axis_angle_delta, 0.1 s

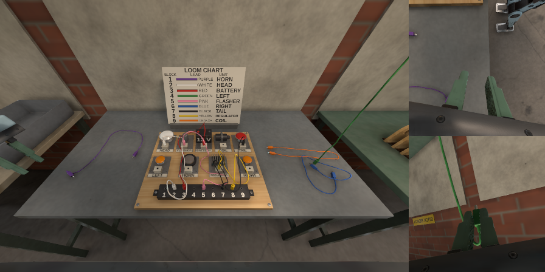R 520 -415 635, 82 -42 -38, 46 89 0, 11. L 389 468 234, -6 -29 -96, -97 26 -1, 28. Base. Head 0 45. Camera 182 -1 543, 71 0 -70, 0 -100 0

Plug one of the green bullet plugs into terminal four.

right position: 1.2 5.5 -3.8; rotation: 0.36 0.81 0.45 5.5; gripper: 0.0
left position: 0.0 0.1 -0.1
base: 0.0 0.0 0.0
